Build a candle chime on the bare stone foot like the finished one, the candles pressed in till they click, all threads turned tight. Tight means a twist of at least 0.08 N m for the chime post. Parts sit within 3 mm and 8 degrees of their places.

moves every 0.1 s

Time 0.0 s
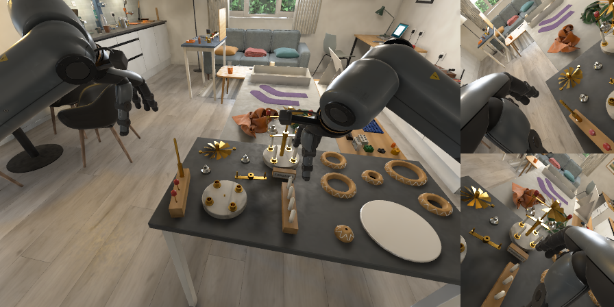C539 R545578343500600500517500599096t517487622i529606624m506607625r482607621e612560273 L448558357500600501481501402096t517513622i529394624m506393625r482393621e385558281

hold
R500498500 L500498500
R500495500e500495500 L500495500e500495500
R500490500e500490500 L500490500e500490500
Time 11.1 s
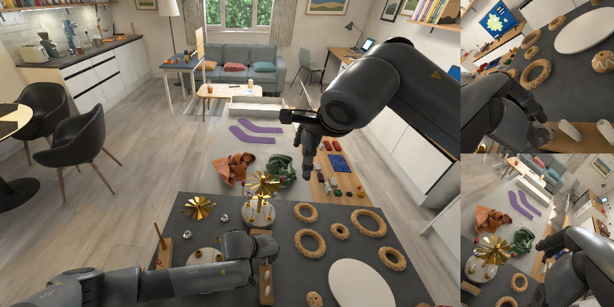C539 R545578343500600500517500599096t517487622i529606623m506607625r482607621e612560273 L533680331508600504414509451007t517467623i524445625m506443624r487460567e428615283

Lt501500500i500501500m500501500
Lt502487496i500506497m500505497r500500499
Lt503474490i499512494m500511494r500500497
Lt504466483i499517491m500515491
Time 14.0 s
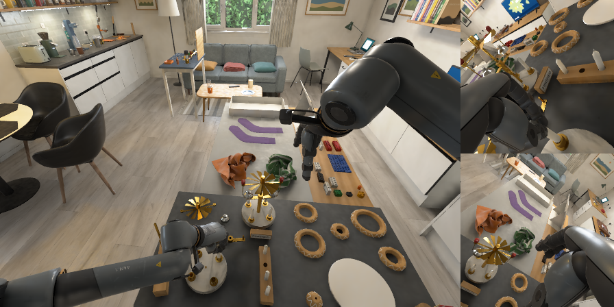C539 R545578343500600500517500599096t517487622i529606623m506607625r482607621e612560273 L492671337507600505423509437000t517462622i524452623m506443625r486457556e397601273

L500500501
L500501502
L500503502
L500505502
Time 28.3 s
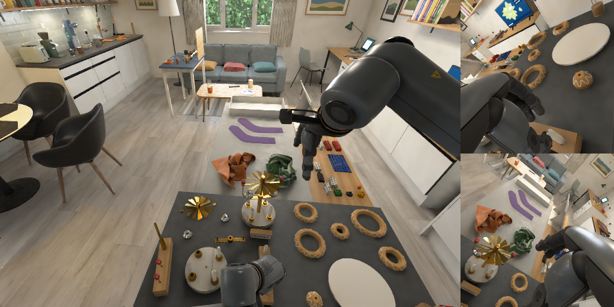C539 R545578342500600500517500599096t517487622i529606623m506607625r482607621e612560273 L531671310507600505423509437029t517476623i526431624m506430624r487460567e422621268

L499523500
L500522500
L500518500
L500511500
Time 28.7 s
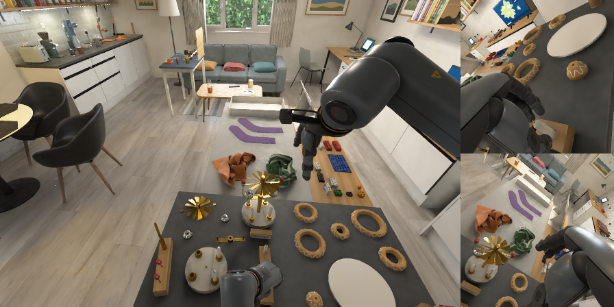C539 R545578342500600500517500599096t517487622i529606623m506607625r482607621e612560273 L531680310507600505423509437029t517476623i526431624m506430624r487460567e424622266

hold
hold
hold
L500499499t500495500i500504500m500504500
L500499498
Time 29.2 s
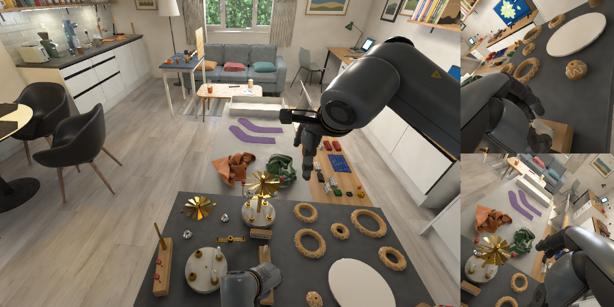C539 R545578342500600500517500599096t517487622i529606623m506607625r482607621e612560273 L531680310507600505423509437025t517474623i525433624m506432624r487460567e424622265

Li500504500m500505500e499498502
Lt500496500i500504500m500505500
Lt500496500i500504500m500504500
Li500504500m500505500
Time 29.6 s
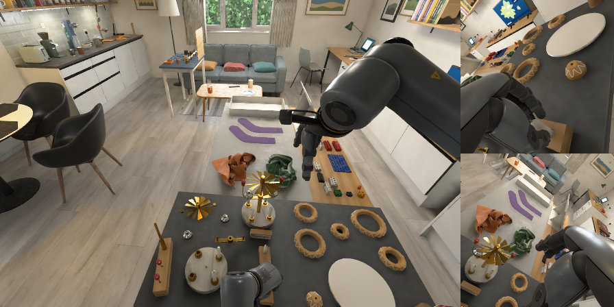C539 R545578342500600500517500599096t517487622i529606623m506607625r482607621e612560273 L531680309507600505423509437015t517469623i525438624m506438624r487460567e423622266

Lt500496500i500504500m500505500
Lt500496500i500504500m500505500
Lt500496500i500504500m500505500
Lt500496500i500504500m500505500
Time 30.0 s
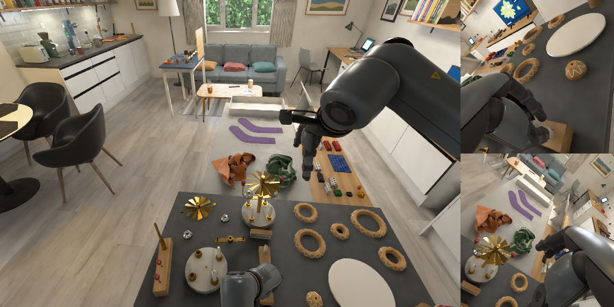C539 R545578342500600500517500599096t517487622i529606623m506607625r482607621e612560273 L531680310507600505423509437006t517466624i524442625m506443625r487460567e423622266

Lt500501500i500505500m500499500
Li500505500m500499500
Lt500498499i500502500m500502499
Lt501485496i500504498m500508497r500500499
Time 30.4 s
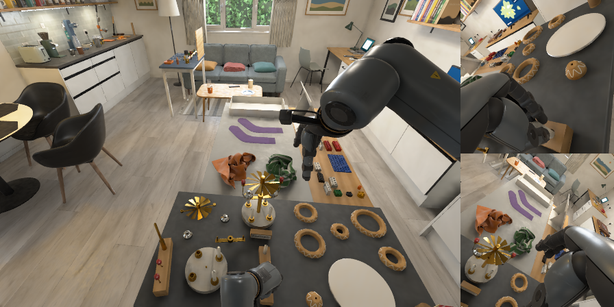C539 R545578342500600500517500599096t517487622i529606623m506607625r482607621e612560273 L531680309507600505423509437006t517467624i524445625m506443625r487460567e423622266

Lt502476492i499508496m500512495r500500497
L500498500t503474490i499510495m500512494
L500487500t503475489i499511495m500514493r500500497
L499474500m500515492r500500497
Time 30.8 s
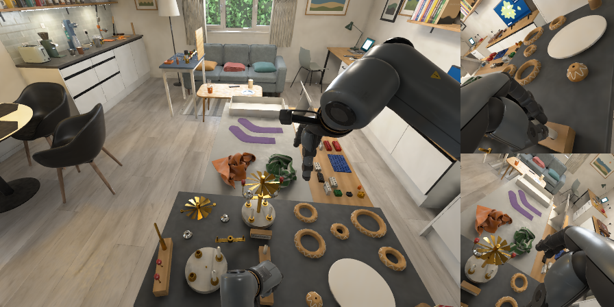C539 R545578342500600500517500599096t517487622i529606623m506607625r482607621e612560273 L531677310507600505423509437000t518462623i524447624m506443625r487460563e423622266

L498466501t502475489i499511495r500500497
L494462503m500516492r500500497
L484463509t502474488r500500497
L472466516t503472487i499512495m500517491
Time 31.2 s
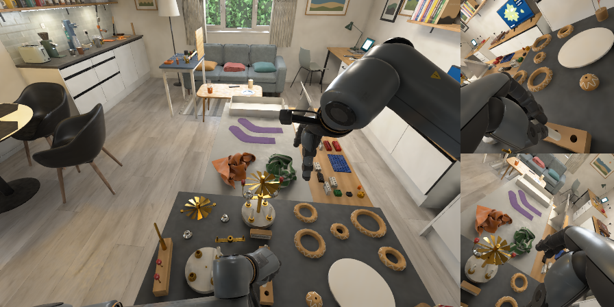C539 R545578343500600500517500599096t517487622i529606623m506607625r482607621e612560273 L526661312507600506423509437000t517462623i524447624m506443625r487459559e418618270

L458474523t504469485i499514494m500519490r500499497e463474509
L449483527t504468484m500520489e457468506
L444492530e457464501
L444499531i499514493r500499499
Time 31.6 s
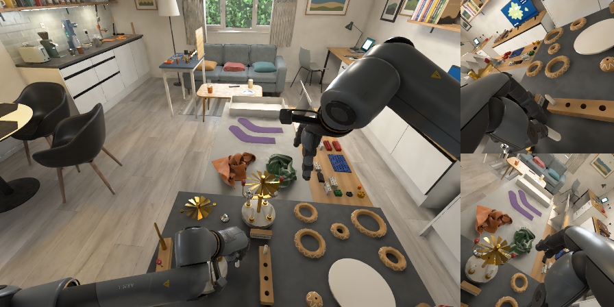C539 R545578342500600500517500599096t517487622i529606623m506607625r482607621e612560273 L504654324507600506423509437000t517461623i524447624m506443625r487459557e401605272

L444505531
L445511530
L447518529
L450523527500499500500
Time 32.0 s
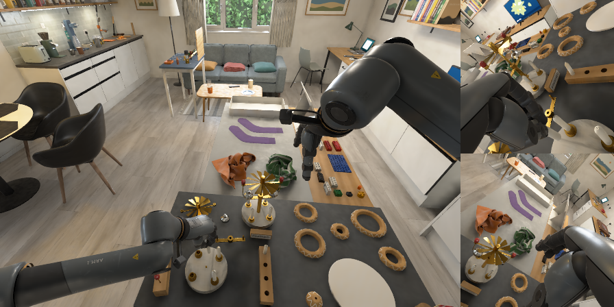C539 R545578342500600500517500599096t517487622i529606623m506607625r482607621e612560273 L481660337507600506423509437000t517461623i524448623m506443625r487458557e388590270

L464524520
L479522511
L492514505
hold
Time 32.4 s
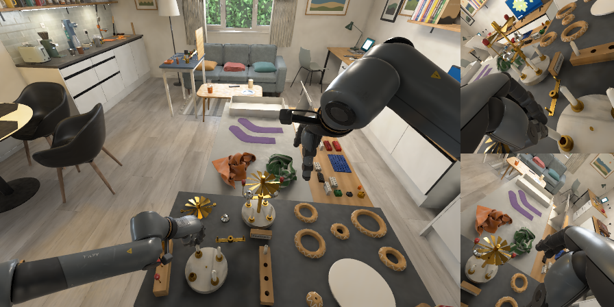C539 R545578342500600500517500599096t517487622i529606623m506607625r482607621e612560273 L473668342508600506423509437000t517461623i524448623m506443625r486458557e387588270

Li499513494m500521488r500499500
hold
L499501499500500501500
L500506497501500502500
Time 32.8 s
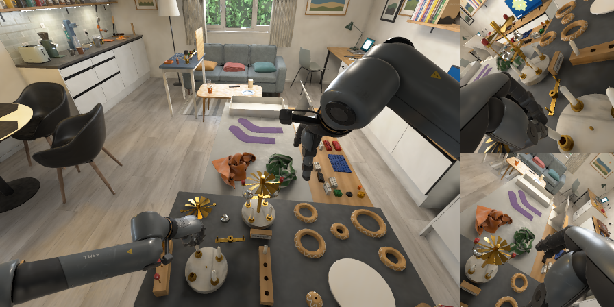C539 R545578342500600500517500599096t517487622i529606623m506607625r482607621e612560273 L473668342506600506423509437000t517461623i524448623m506443625r486457557e387588270

L501511496502500504500
L501508497502500503500
hold
hold
hold
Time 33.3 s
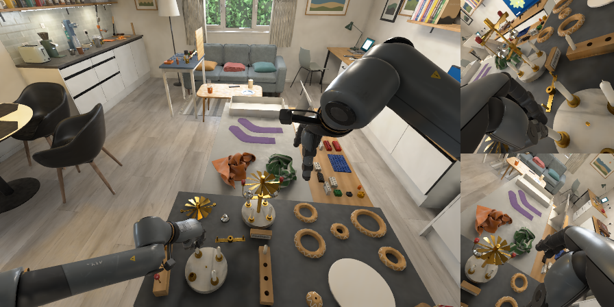C539 R545578342500600500517500599096t517487622i529606623m506607625r482607621e612560273 L473671341503600508423508437000t517461623i524448623m506443625r486457557e388592269

L501501500
L501501501
L501502502
L501504502
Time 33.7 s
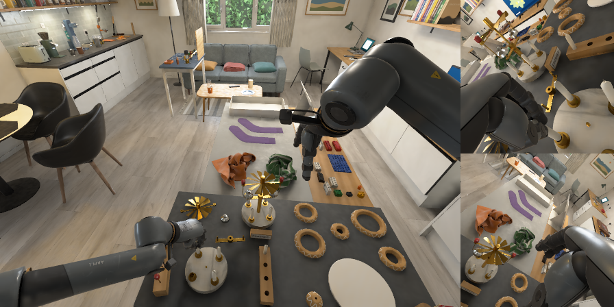C539 R545578342500600500517500599096t517487622i529606623m506607625r482607621e612560273 L473672341503600508423508437000t517461623i524448623m506443625r486457557e389592269

L500507501
L500509500
L500506499
Lt503469484m500522487
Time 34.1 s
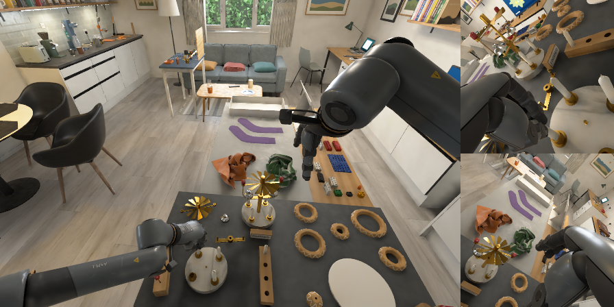C539 R545578342500600500517500599096t517487622i529606623m506607625r482607621e612560273 L473674341503600508423508437000t517461623i524448624m506443625r486457557e390594269

hold
hold
L500506500
L500512500
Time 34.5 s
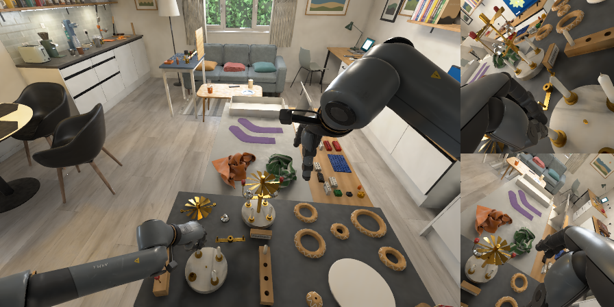C539 R545578343500600500517500599096t517487622i529606623m506607625r482607621e612560273 L473675342504600509423508437000t517461623i524448623m506443625r486457557e390595269

L500515500
L499519499t504468483i499514493m500518490
hold
L498518500
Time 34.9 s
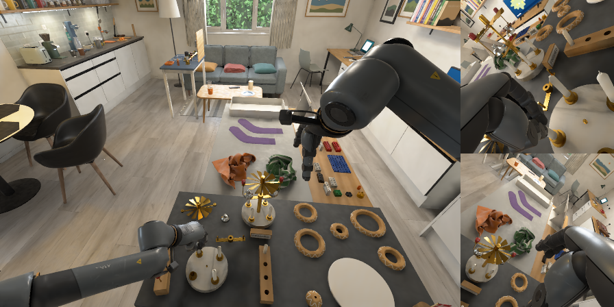C539 R545578343500600500517500599096t517487622i529606623m506607625r482607621e612560275 L474676343504599510423509437000t517461622i524450622m506443624r486457557e391596270

hold
hold
L498507500
L498498500
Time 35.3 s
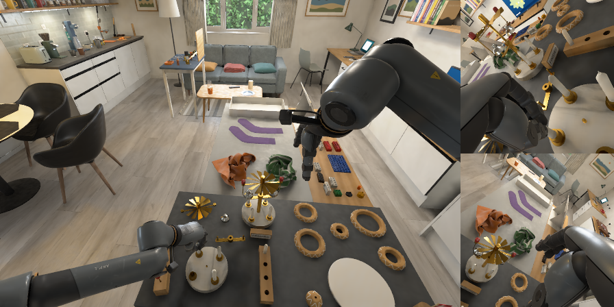C539 R545578343500600500517500599096t517487622i529606623m506607625r482607621e612560274 L473676342503600509423508437000t517461622i524450622m506443624r486457557e391596269

L499497501
hold
hold
hold
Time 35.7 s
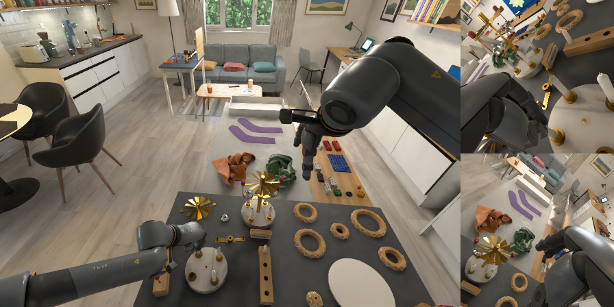C539 R545578343500600500517500599096t517487622i529606623m506607625r482607621e612560273 L473675341503600508423508437000t517461622i524450622m506443625r486457557e390595268

Lt503475489i499509496m500515493
L500497501t501491497i500503499m500505498
Lt500501500i500499500m500499500
L500494501t500501500i500499500m500499500
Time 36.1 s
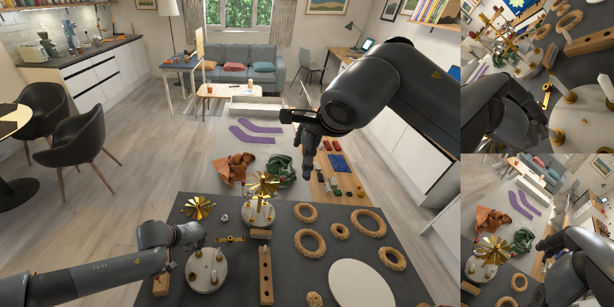C539 R545578342500600500517500599096t517487622i529606623m506607625r482607621e612560273 L473675341503600508423508437002t517463623i524448623m506442625r486457557e390595268

L500484501t500501500i500498500m500498500
L501475501t500501499m500498499
L507475500500498500500t500505500i501494500m500495500r500501501
L517481500500495500500t499511500i501486501m500490500r500501505
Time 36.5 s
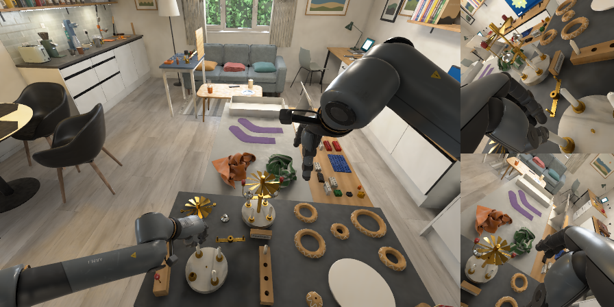C539 R545578342500600500517500599096t517487622i529606623m506607625r482607621e612560273 L475666341503600508424508435009t517467623i524444623m506438625r486457557e389591269

L535488500499491500500i501486501
L550494501499488499500t500507501i501490501r500501505e532538507
L559498502500486499500i500495501r500501505
L562500502500485499500
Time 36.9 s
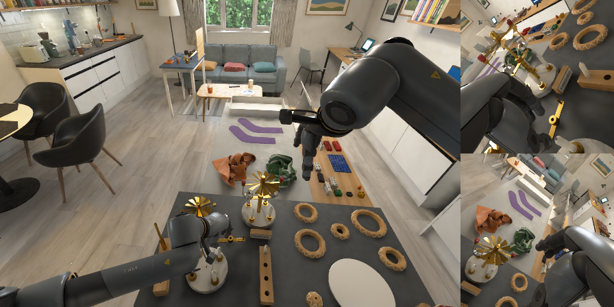C539 R545578342500600500517500599096t517487622i529606623m506607625r482607621e612560273 L497664342503600508438508422028t517476624i525432625m506431625r487459564e401606271

L561501501500485499500r500501504
L561502501500486499500e559529509
L560503501500486499500e560522509
L556504501500486499500e559515507
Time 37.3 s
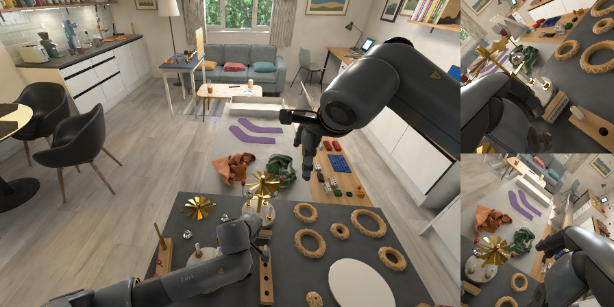C539 R545578342500600500517500599096t517487622i529606623m506607625r482607621e612560273 L523665343503600507457508410028t517476624i526431625m506430625r487460567e427619275

L544506500501489499500
L531506499501493499500
L515504500
L503501500
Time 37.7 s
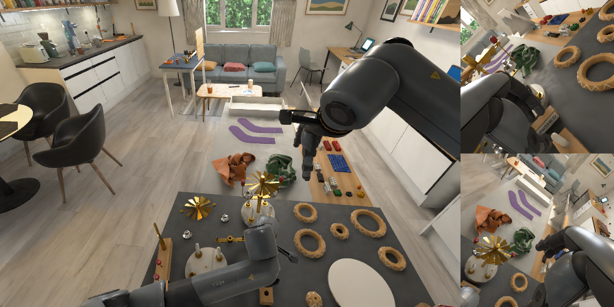C539 R545578342500600500517500599096t517487622i529606623m506607625r482607621e612560273 L534667343503600508465508407028t517476624i526431625m506430625r487460567e442622276

hold
L499500500500500500500
hold
L501501500
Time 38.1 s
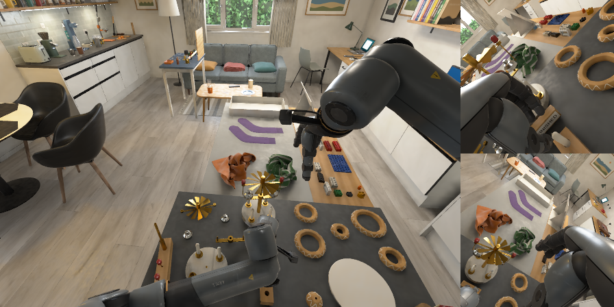C539 R545578342500600500517500599096t517487622i529606623m506607625r482607621e612560273 L534667343503600508465508407028t517476624i526431625m506430625r487460567e443622276

L500509499
L499517499500499500500
L499522499
L500523500
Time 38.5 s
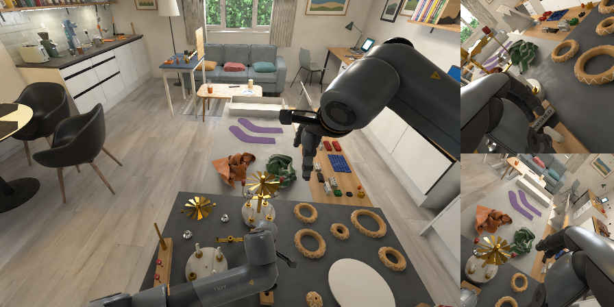C539 R545578342500600500517500599096t517487622i529606623m506607625r482607621e612560273 L534674342503600507466508406028t517476624i526431625m506430625r487460567e444623275

L500522500
L500518500
L500511500
hold
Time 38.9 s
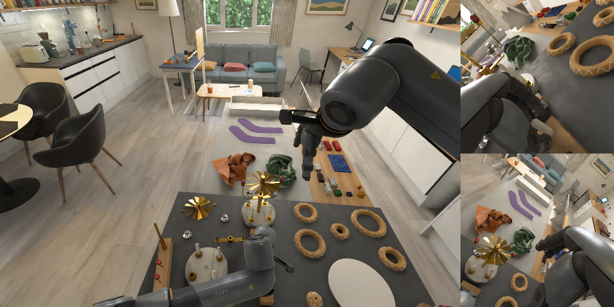C539 R545578342500600500517500599096t517487622i529606623m506607625r482607621e612560273 L534681343503600508466508406028t517476624i526431625m506430625r487460567e445623273

hold
hold
L500499499499500499500t500494500i499506500m500506500
L501499499499501499500
Lt500494500i499506500
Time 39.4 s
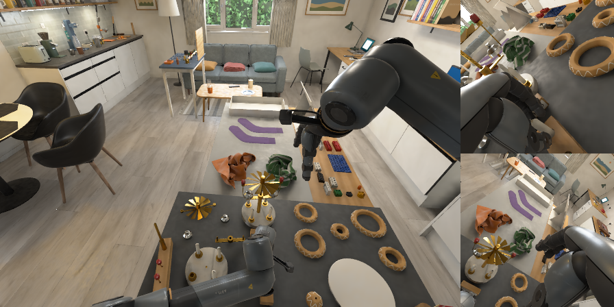C539 R545578342500600500517500599096t517487622i529606623m506607625r482607621e612560273 L534681342504600507466508406020t517472624i525435625m506434625r487460567e445623273

L500499500t500495500i499506500m500506500
Lt500495500i499506500m500506500
Lt500495500i499507500m500506500
Lt500495500i499507500m500506500
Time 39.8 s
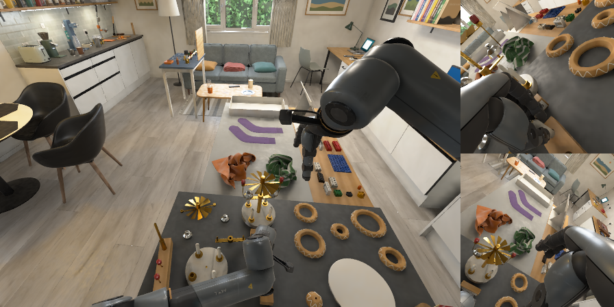C539 R545578342500600500517500599096t517487622i529606623m506607625r482607621e612560273 L534680342504600507466508406008t517466624i524442625m506441625r487460567e445623273

Lt500495500i499507500m500506500
Lt500498499i500503499m500501499
Lt501485494i499508496m500506496r500500498
Lt503472488i499514493m500512493r500500497
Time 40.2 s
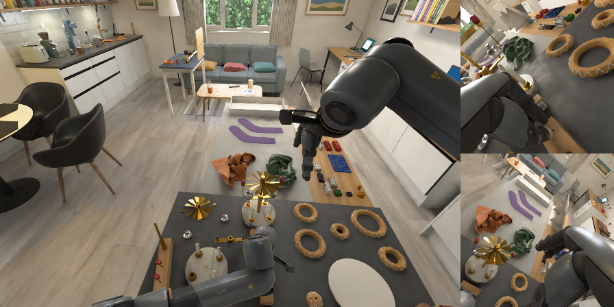C539 R545578342500600500517500599096t517487622i529606623m506607625r482607621e612560273 L534680342504600507466508406004t517465624i524446626m506443625r487460566e445623274

Lt504468485i499514492m500514492
Lt503475490i499512494m500512494r500500497
Lt503477490r500500497
Lt503477490
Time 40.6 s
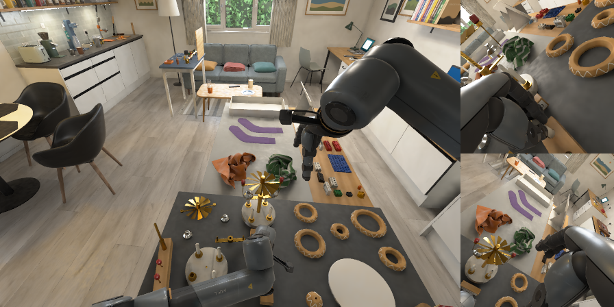C539 R545578342500600500517500599096t517487622i529606623m506607625r482607621e612560273 L534681342504600507466508406001t517462623i524446624m506443624r487460563e445623273

L500498500t504476489m500513493r500500497
L500488500e497498504
L500478500t504475489i499513494r500500497e494498505
L499471499t503474489i499514494m500514493r500499497e494498505
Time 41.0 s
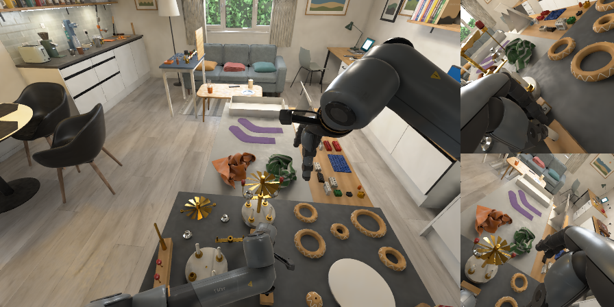C539 R545578342500600500517500599096t517487622i529606623m506607625r482607621e612560273 L534675342504600507466508406001t517462623i524446625m506443624r487460559e443623275

L496467499t504474488
L489465496500503500500t504473487m500514492
L478467493500505500500t504471486i499516492m500515491r500499499
L465472489500508500500t504470485i499517492m500516491
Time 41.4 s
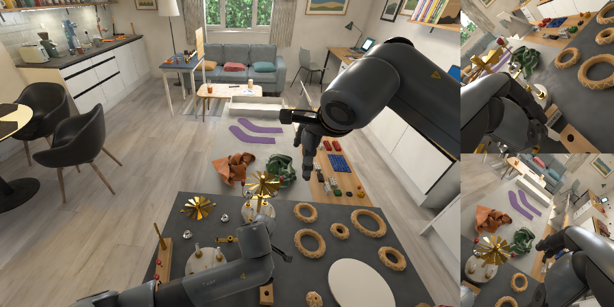C539 R545578342500600500517500599096t517487622i529606623m506607625r482607621e612560273 L529661341505600507462508408001t517462623i524446625m506443624r487458557e436622275

L454479486500511500500t505469484m500517490r500499499
L447486484500512501500e441484486
L445493483500512501500e439477483
L444500483499513500500
